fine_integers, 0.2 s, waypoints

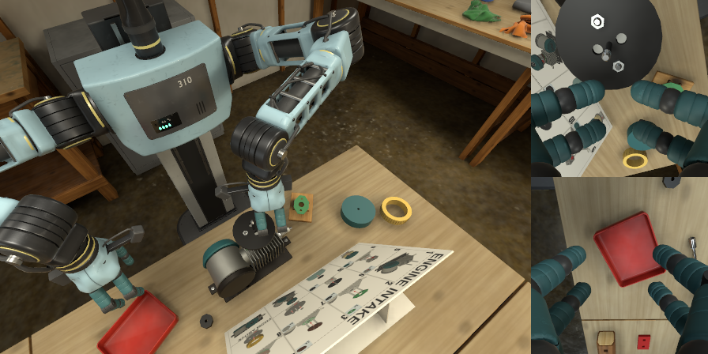R 411 -264 216, 0 0 -100, 100 0 0, 54, tips 18 -35 131, 19 35 131, -19 34 131, -19 -35 131. L 453 44 216, 0 0 -100, -91 41 0, 17, tips 19 15 109, 19 -18 109, -19 -18 109, -19 19 109. Base. Camera 706 -87 723, -54 28 -79, 54 84 -7
41090,-26403,21618,-22184,-22227,-90,5358,1835,-3485,13101,1857,3493,13113,-1857,3447,13116,-1857,-3471,13114,45287,4389,21638,-17073,26368,85,1689,1867,1521,10900,1857,-1788,10912,-1857,-1845,10936,-1857,1861,10934,0,0,0

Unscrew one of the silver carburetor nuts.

41085,-26369,21627,-22258,-22105,-32,5389,1835,-3508,13103,1857,3531,13116,-1857,3485,13118,-1857,-3509,13117,45396,4287,20689,-16301,26945,-48,1056,1856,1217,10918,1857,-1207,10872,-1857,-1353,10888,-1857,1312,10893,66,9,5
